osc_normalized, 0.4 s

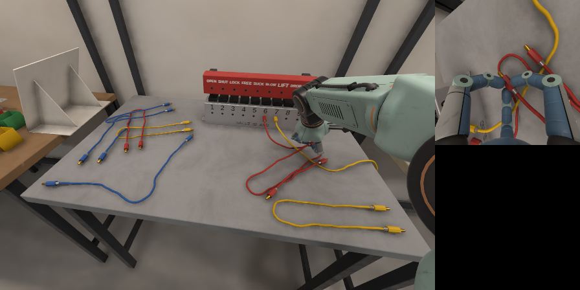R 613 -39 907, 36 -36 -86, -61 60 -51, 13, tips 0 -14 130, 14 6 132, -13 6 132. Base. Camera 93 222 1318, 75 11 -66, 14 -99 0

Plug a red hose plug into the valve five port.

[0.169, 0.388, 0.289, -0.213, 0.032, 0.341, 0.99, 0.000, 0.013, -0.013, -0.025, -0.013, -0.025, 0.025, -0.013, -0.020, 0.000, 0.000, 0.000]
